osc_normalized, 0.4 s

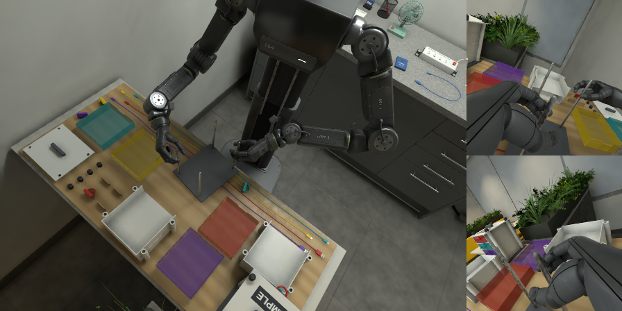R 510 -176 170, 3 90 -43, 100 -4 0, 22, tips 13 23 105, 20 57 105, 5 57 105, -9 33 55, -18 33 50. L 387 -27 173, 9 -90 -43, -99 -10 0, 22, tips 13 -23 105, 20 -57 105, 5 -58 105, -8 -34 56, -18 -33 50. Base. Camera 914 95 1010, -51 -12 -85, -43 89 14

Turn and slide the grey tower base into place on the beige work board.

[0.000, 0.000, 0.000, 0.000, 0.000, 0.000, 0.82, 0.001, 0.038, 0.000, 0.000, -0.048, 0.001, 0.000, -0.041, 0.000, 0.000, 0.000, 0.000, 0.000, 0.000, 0.000, 0.000, 0.000, 0.000, 0.000, 0.000, 0.000, 0.81, 0.001, -0.036, 0.000, 0.000, 0.048, 0.001, 0.000, 0.041, 0.000, 0.000, 0.000, 0.000, 0.000, 0.000, 0.000, 0.000, 0.000, 0.000]
